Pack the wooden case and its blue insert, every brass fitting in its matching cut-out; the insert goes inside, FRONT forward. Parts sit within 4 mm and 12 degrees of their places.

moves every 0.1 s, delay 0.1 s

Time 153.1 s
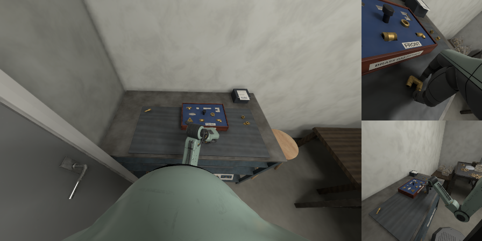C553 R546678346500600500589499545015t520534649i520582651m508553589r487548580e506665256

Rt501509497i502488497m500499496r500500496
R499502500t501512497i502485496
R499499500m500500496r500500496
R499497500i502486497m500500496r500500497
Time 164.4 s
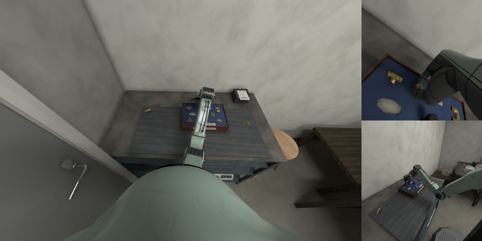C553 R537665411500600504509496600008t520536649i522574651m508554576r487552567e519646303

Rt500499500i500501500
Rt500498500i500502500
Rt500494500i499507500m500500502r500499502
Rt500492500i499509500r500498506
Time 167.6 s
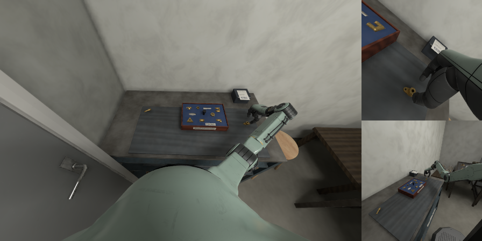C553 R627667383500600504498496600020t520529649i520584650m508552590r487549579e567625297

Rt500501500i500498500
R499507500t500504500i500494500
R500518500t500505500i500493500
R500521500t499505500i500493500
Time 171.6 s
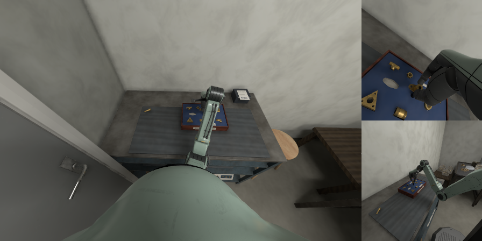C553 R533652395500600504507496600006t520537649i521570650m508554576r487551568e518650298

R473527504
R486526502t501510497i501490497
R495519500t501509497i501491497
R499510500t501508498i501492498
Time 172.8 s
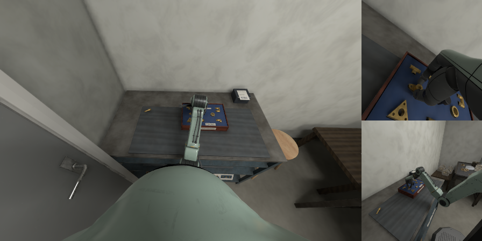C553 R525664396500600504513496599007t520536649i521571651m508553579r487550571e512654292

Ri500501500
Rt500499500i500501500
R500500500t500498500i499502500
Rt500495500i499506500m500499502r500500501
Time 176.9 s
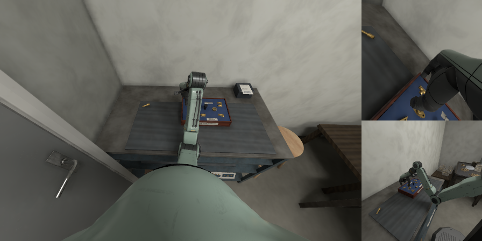C553 R507636399503600504465497594044t519513649i520599650m508553590r487548579e512641311

R474500506501482499500i500502500
R474500505501482499500
R474500505501482499500
R474500505501482499500
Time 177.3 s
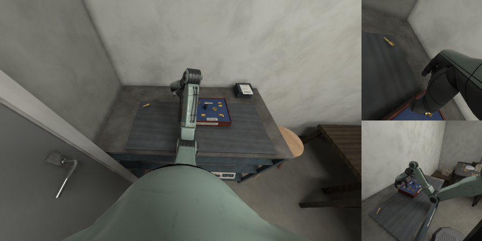C553 R495636401504600506440498580049t520509649i520603650m508553590r487548579e509638315

R474500505501482499500
R474500505501482499500
R474500505501482499500
R474500505502482499500
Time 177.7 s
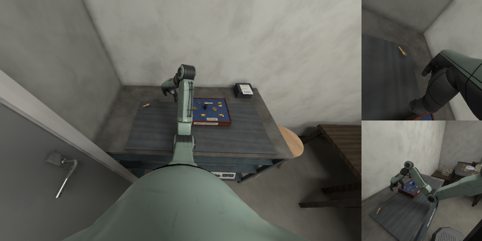C553 R484636403504600509420498560049t520509649i520603650m508553590r487548579e506634319

R474499505502482499500
R475500505501482499500
R475500505501482500500
R474500505502482500500
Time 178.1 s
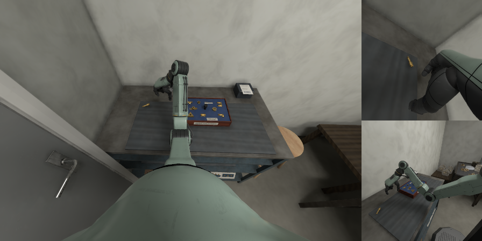C553 R472636406503599512406499535049t520509649i520603650m508553590r487548579e502628324

R474500505502482500500
R474499505502482499500
R475500505502482500500
R475501505502482500500
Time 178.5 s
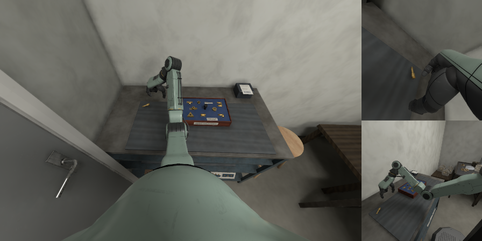C553 R460636408501599515400499508049t520509649i520603650m508553590r487548579e496621329

R475501505502482500500
R474503505502482500500
R474506505502482500500
R475509505502482501500
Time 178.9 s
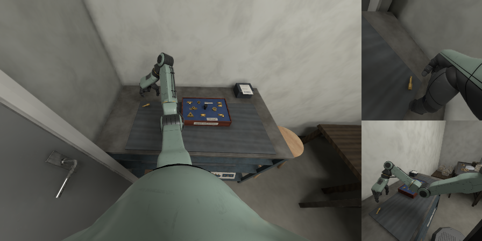C553 R449638411496598517402500479049t520509649i520603650m508553590r487548579e490612334

R477515505502483501500
R478521505502485500500
R483526504502488500500
R490529502501492501500
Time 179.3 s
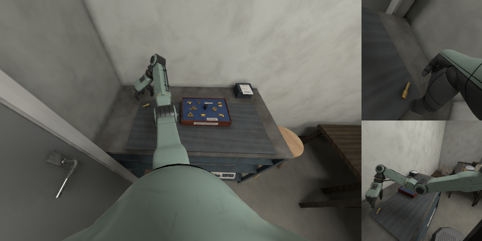C553 R438645413491598518410500456049t520509649i520603650m508553590r487548579e485601338

R496523501
R499510500
R500501500501500500500
hold
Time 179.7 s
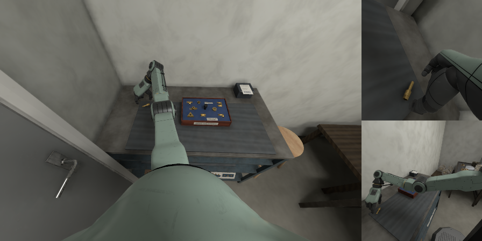C553 R436653413490598518413500451049t520509649i520603650m508553590r487548579e484601338

hold
R500507500t500503500i500496500
R501518500t500504500i500495500
R501523500t500504500
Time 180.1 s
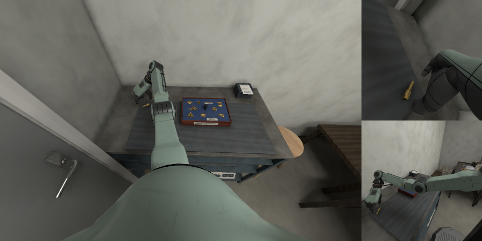C553 R436655413490598518413500451047t519511649i520601650m508553590r487548579e484601338

R500520501t500504500i500495500
R500514500t500504500i500495500
R500508500i500495500
R500504500t500504500i500495500
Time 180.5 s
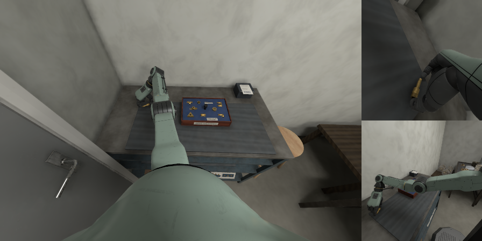C553 R437663413490598518413500451039t519516649i520594650m508553590r487548579e484600338

Rt500504500i500495500
Rt500504500i500495500
Rt500500499i500499500
Rt501504499i501495499m500500499
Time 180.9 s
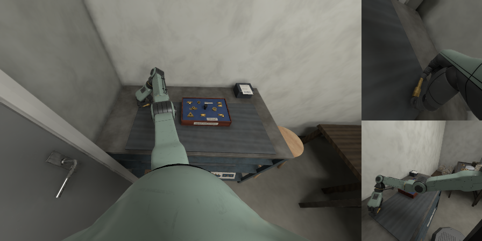C553 R436663413490598518413500451036t519518649i519592650m508553590r487548579e484600338

Rt501509499i501490499m500499496r500500497
Rt501513499i502486498r500500496
Rm500500496
Rt500513499i501486498m500500496r500500497
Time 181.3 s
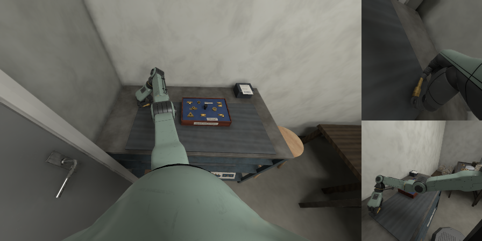C553 R436663413490598518413500451033t520519649i520591650m508552586r487548576e484600339

Rm500500496r500500497
R501499500m500500496r500500497
R500497500i502486498m500500496r500501497
R500492500t501514498m500500496r500501497
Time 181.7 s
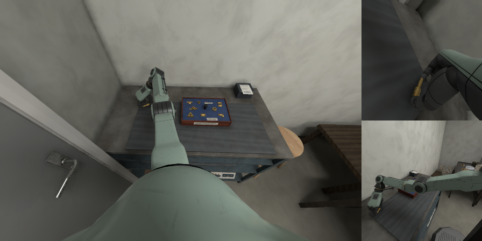C553 R437663413490598518413500451033t519519649i519590650m508552581r487548572e484601338

R500487500
R503480500500503500500m500501497r500501497
R507473500500506500500
R512472499500510500500
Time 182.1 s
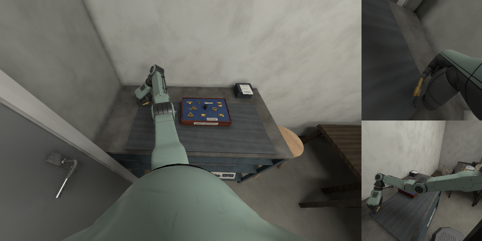C553 R438656413491598519411500454033t519519649i519590650m508553577r487550569e486605337

R516476499500515500500m500501499r499502499
R519482499499518500500
R520487499499519500500
R520492499500518500500
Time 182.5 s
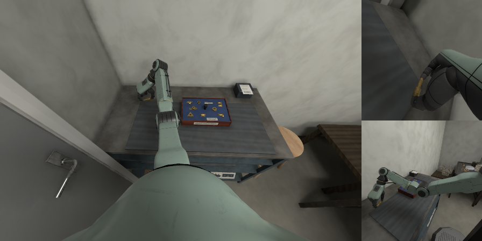C553 R445646413495598520403500476034t519519649i519590650m508554575r486552567e490615332

R520495499500518500500
R520496500500518500500
R520497500500519500500
R519499499500518500500
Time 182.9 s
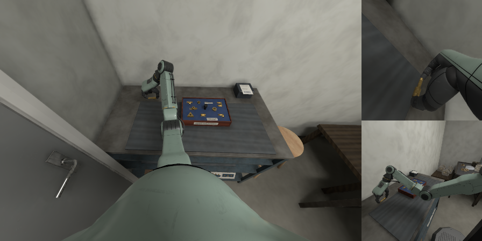C553 R454644413501598521400500504034t519519649i519590650m508554575r486552567e494624327

R520500499500518500500
R520499500500518500500
R520499500500518499500
R520500499500519499500
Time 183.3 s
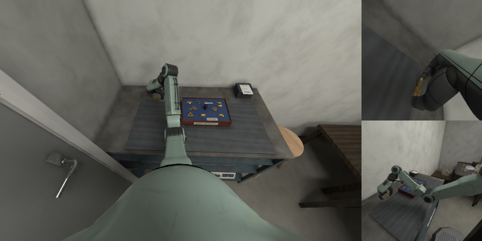C553 R464644413506598520405500532034t519519649i519590650m508554575r486552567e497630322

R519500499500519500500
R519500500500518500500
R520500500500518500500
R521500500500518499500
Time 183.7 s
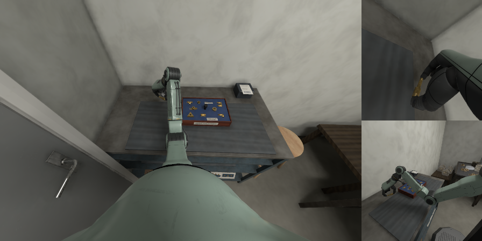C553 R473644412512598517418500558034t519519649i519590650m508554575r486552567e499635318

R520500500500518499500
R519500500500518500500
R520500500500518500500
R520500500500518499500
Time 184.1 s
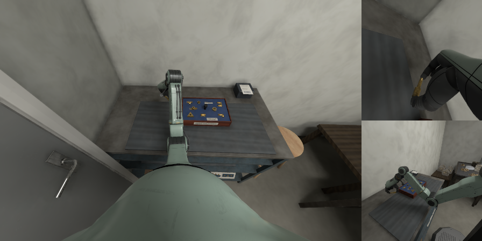C553 R482644412516598513438500578034t519519649i519590650m508554575r486552567e500638315

R520500500500519499500
R519499500500519499500
R520500500500518499500
R520500500500518500500
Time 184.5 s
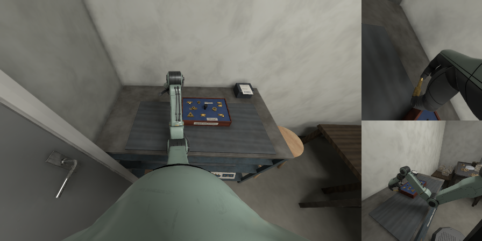C553 R491644412519598508463500593034t519519649i519590650m508554575r486552567e500639314

R520499500500518500500
R520499500500518499500
R520500500500518499500
R520500500500519499500t500513498
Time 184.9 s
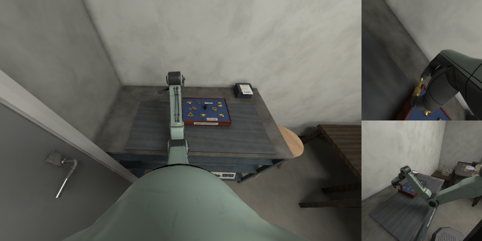C553 R500644412520598502490500600034t519519649i519590650m508554575r486552567e500639314

R520500500500519499500
R520499500500518500500
R521499500500518500500
R521500500500518499500
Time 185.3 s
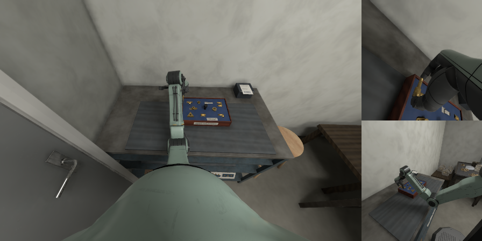C553 R509644412520598496519500598034t519519649i519590650m508554575r486552567e500638315

R521500500500518499500
R521500500500518499500
R521499500500519500500
R521500500500519500500
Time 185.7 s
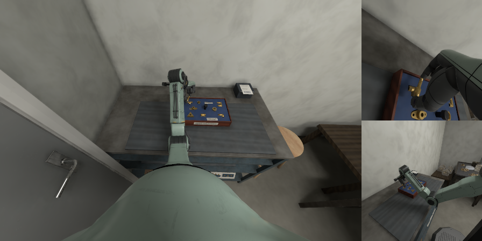C553 R519644411518598491546500589034t519519649i519590650m508554575r486552567e501635318

R521500500500518499500
R520499500500518499500
R520499500500518500500
R521500500500518500500
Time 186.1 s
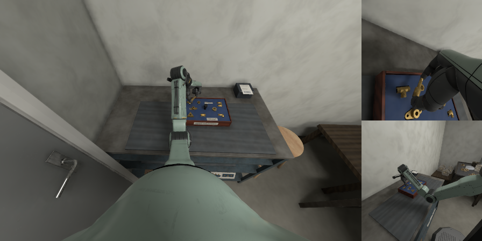C553 R528644411515598486569500572034t519519649i519590650m508554575r486552567e503631322

R521500500499518500500
R521500500500518499500
R521500500500518499500
R521500500500518500500
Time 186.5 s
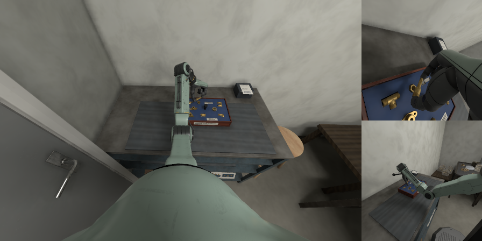C553 R537644411510598482587500550034t519519649i519590650m508554575r486552567e506625327

R521500499500519500500
R521501499500518500500
R522501500500518500500
R521502500500518500500
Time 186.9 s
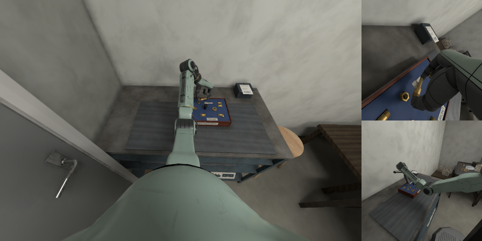C553 R546645411504598480597500523034t519519649i519590650m508554575r486552567e510617332

R521504499500518500500
R518507499500515499500
R510511500500509499500
R504510500500504500500
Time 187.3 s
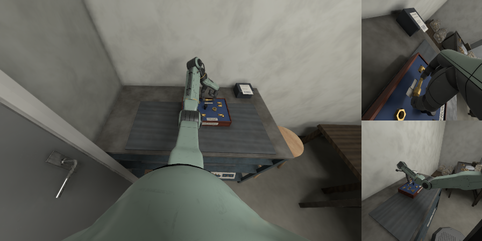C553 R554647411500598479600500499034t519519649i519590650m508554575r486552567e514609336

R501505500
hold
hold
R500501500
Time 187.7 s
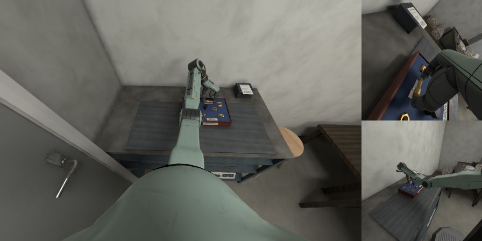C553 R555649411499598479600500497034t519519649i519590650m508554575r486552567e515609336

R500503500500500499500
hold
hold
hold
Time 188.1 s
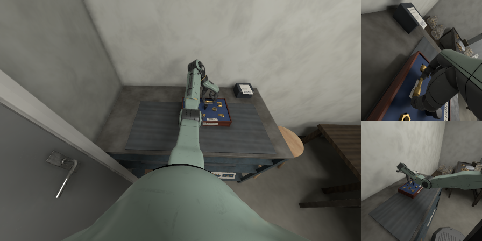C553 R555650411500598479600499497034t519519649i519590650m508554575r486552567e514609336

R500500500t500507499i501493499
R500501500t501500500i500499500
Rt500499500i500501500
hold
Rt499500500i500501500
Rt500499500i500501500
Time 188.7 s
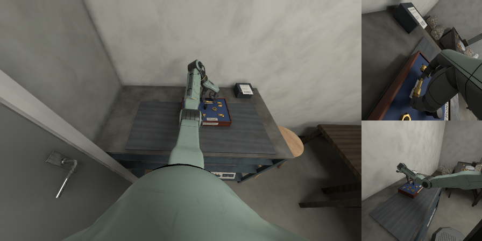C553 R555650411500598479600499497037t519517649i519592650m508554575r486552567e514610336

Rt500495500i500505500m500500501r500500501
R500498500i500507500m500499506r500498505
R500494500t500497500i500505500m500499507r500499506
R500489500500499500500m500500507r500499506
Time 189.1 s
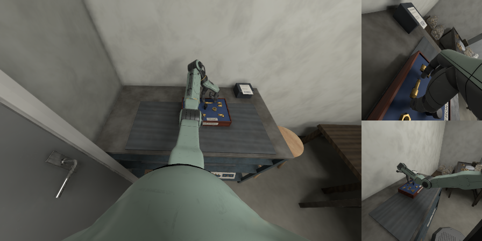C553 R555650411500598479600499497043t519513649i519598650m508553579r486551571e514609336

R499484499t500501500m500500507r501499506
R499482499500499500500m500500506r501498505
R500483500500497499500m500499505r500498504
R500486500500495498500
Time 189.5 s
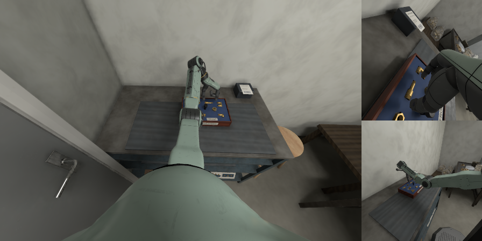C553 R555643411501598479600499499043t519514649i519598650m508553588r487549578e514609336

R499492499
Rr500500501
hold
hold
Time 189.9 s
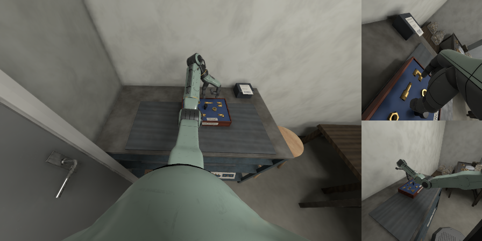C553 R555640410503598479600498503042t519514649i519598650m508552589r486548580e514609336

hold
R496500498501492500500
R492500496503484501500
R490500495504482501500
